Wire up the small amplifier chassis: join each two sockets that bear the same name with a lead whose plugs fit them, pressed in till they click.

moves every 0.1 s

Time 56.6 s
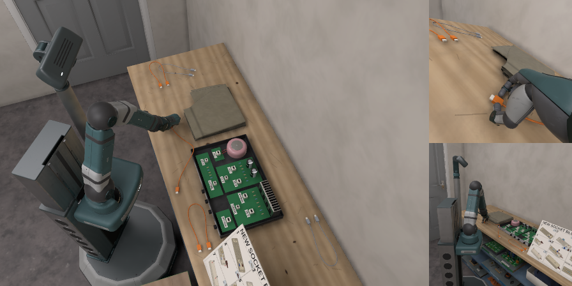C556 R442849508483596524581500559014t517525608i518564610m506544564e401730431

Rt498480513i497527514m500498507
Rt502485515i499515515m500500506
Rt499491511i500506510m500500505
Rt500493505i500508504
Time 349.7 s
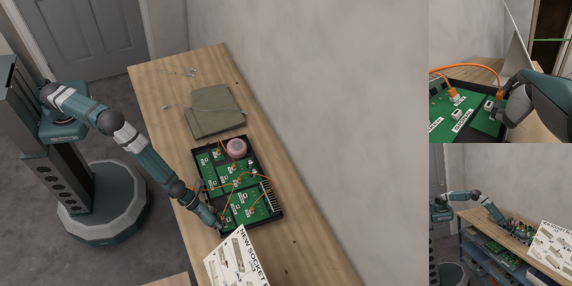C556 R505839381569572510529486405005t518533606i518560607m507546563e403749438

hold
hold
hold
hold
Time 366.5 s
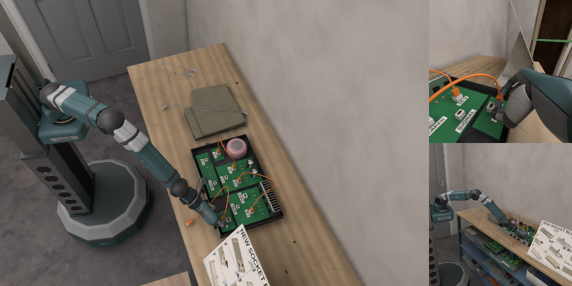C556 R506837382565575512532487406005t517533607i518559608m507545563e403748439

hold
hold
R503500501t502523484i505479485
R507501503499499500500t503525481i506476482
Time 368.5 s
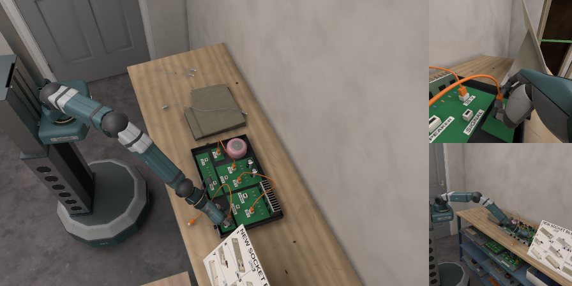C556 R512839383565575513535486407004t517534607i519560609m507545563e405754440

R499500499504503499500
R499501499508505497500
R499502499507504497500
R500503500503502499500
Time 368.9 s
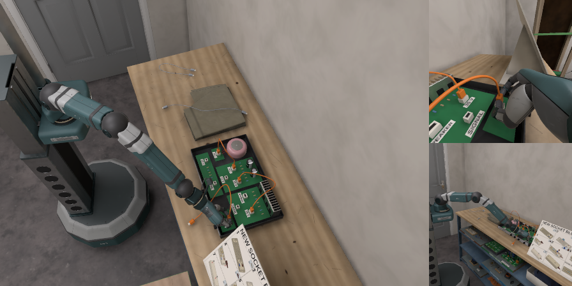C556 R512840383568572515529492405004t517534607i519560609m507545563e405754440

R500503500
R500504500
R500505501
R500505501
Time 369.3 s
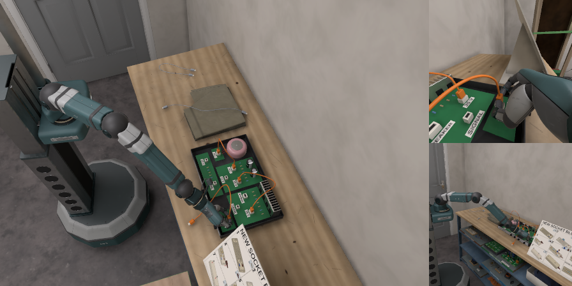C556 R512840383568572515529493405004t517534607i519560609m507545563e405755440

R500507501
R499508501
hold
hold
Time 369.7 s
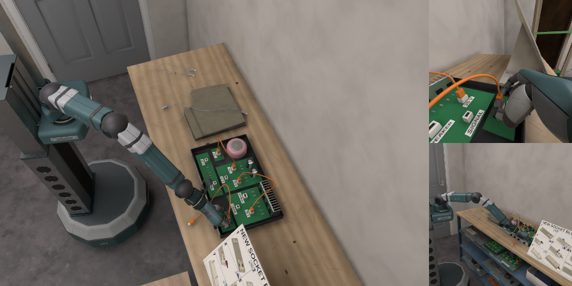C556 R512840383568572515529492405004t518534607i519560609m507545563e405755440

hold
hold
hold
hold
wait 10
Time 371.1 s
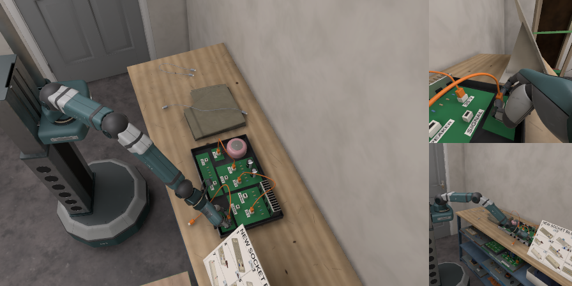C556 R512841383568572515529492405004t518534607i519560609m507545563e405755440

R500507501
R500508501
R500510501
R500512501
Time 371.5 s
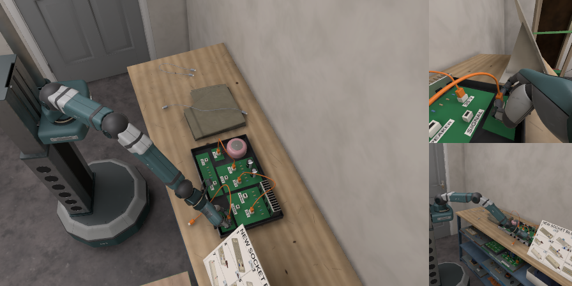C556 R512841383568571515529492405004t519534607i519560609m507545563e405756440

hold
hold
Rt501526481i506473479
hold
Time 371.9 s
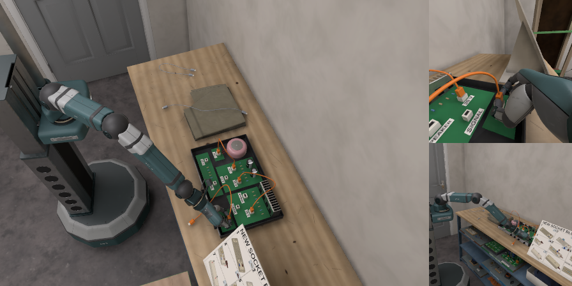C556 R512841383568571515529492405004t519534607i518560609m507545563e405756440

hold
hold
hold
hold
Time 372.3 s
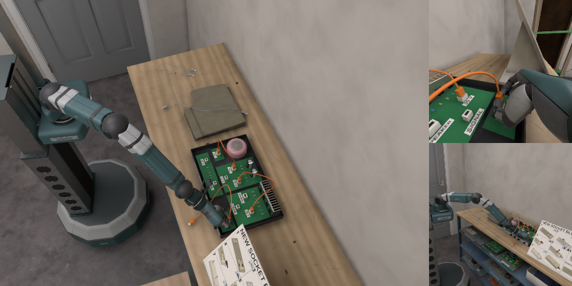C556 R512841383568571515529492405004t519534607i518560609m507545563e405756440

hold
hold
R500504500t500515492i503484491
R500499500t499500500i500499500
R500499500t500498500i500502500
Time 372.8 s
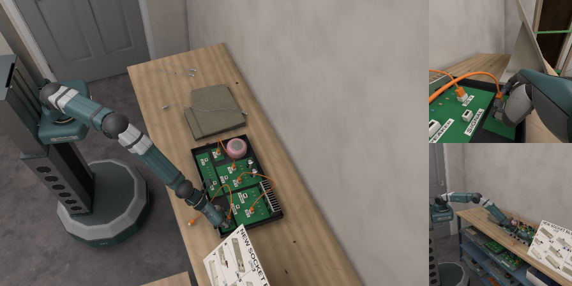C556 R512841383568572515529493405004t519533607i518560609m507545563e405756440

R500499500t501495501i500504500
R500496500t500494500i499506499m500499503
R501492500m500499506
R501488500t499499499i500502499
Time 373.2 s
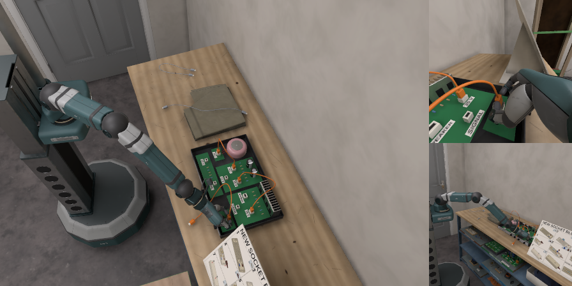C556 R512840383568572515529493405013t519527607i517565608m507544565e405754440

R501488501t499501499m500500506
R501492501m500500505
Rt499501500m500499505
hold
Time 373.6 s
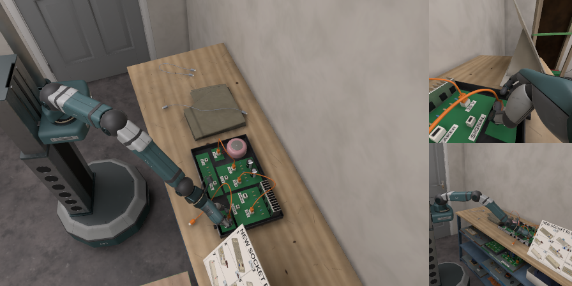C556 R512836383568572515529493405011t518528606i518566608m507544573e405752440

hold
R501501502t500505500i500495500
R501502503500499500500
R501502502i500495500
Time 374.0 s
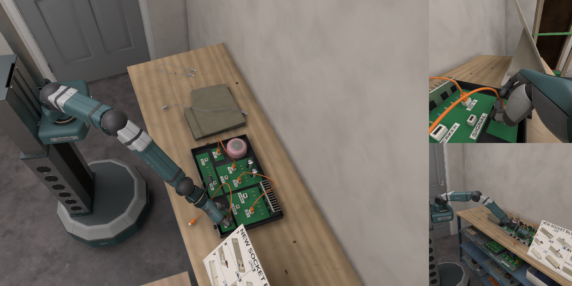C556 R513837384568572516530493405005t518532606i518562608m507543574e405752440

Ri501495500
Rt500501500i501495500
Rt500497500i501495500
R500502500t500496500i500495500
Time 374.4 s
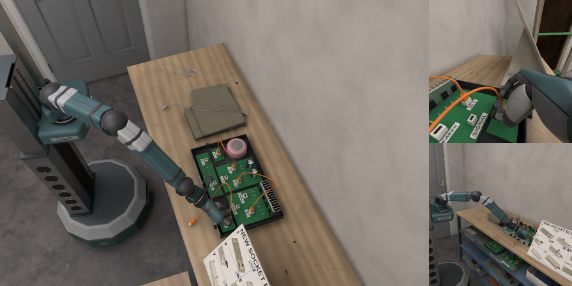C556 R513837384568572516530493405002t518532606i519556608m507543574e405752441

R500504500500500500500i500495500
R499505498t500503499i500498499
R497507496t501513495i502492495m500500498
R497510497t503522488i504485488m500500497
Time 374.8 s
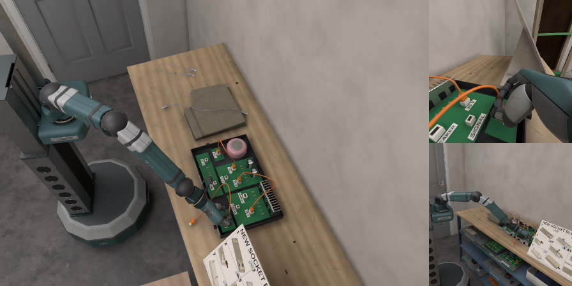C556 R512837383568572515529492405000t519536604i521550605m507543573e405753440

R499512498t503526483i505479483m500500497
R500514499t502523486i504481485m500500497
R499518501m500500497
R499523502501500501500i505480486m500500497
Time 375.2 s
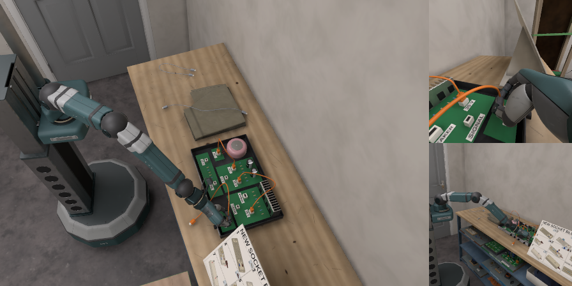C556 R512839383569571515529491405000t520539603i520550604m507543569e405755440

R500527503t502522486m500500497
R499525503m500500497
Ri505479485m500500497
Rm500500497
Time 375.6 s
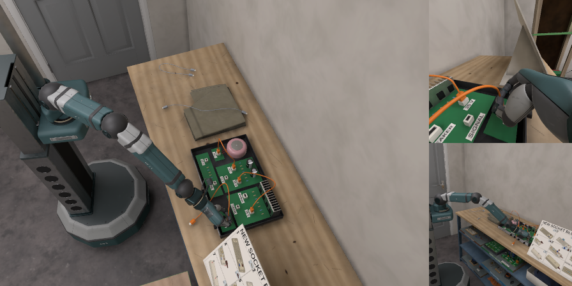C556 R512839383569571515529491405000t520540603i520550604m507543565e405756440

Rm500501498
R499522502
R500509502t501516491i503485491m500500502
R500495502t499505499i500498499m500497504
R500492502t498497503i499507503m500500506
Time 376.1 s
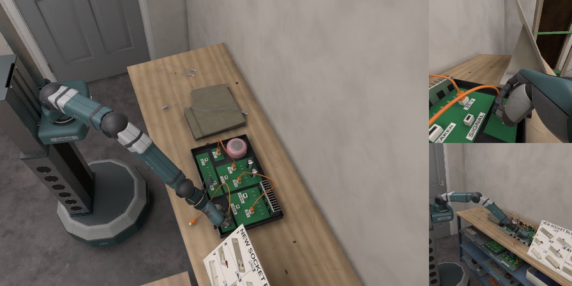C556 R512838383567572516529493405000t519539605i520551606m507543566e405754440

R498493501t498496502i498509502m500500505
R489494497499501499500t499496501i499508501
R481498494500502500500i500504500m499500502
R486500495t500499500i500501500m499500502
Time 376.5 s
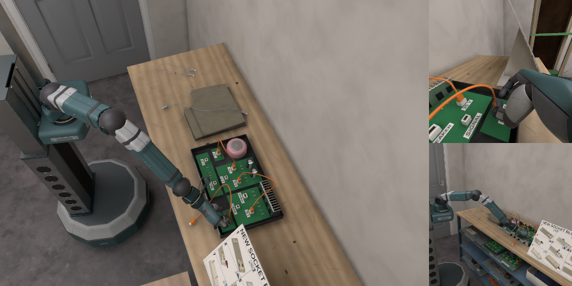C556 R508836382568572514528493404002t517535606i518560608m507543571e404749439

Ri500499500m500500502
R499501500500500500500m500500502
Rm500500502
Ri500499500m500501502
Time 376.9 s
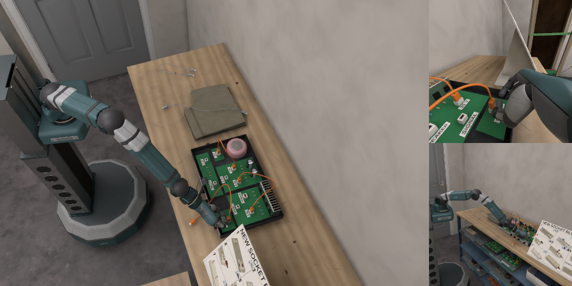C556 R507836382568572514527493404002t517535606i518560608m506543573e403748439

Rt500504500i500495500
hold
Ri500495500
Ri501495500
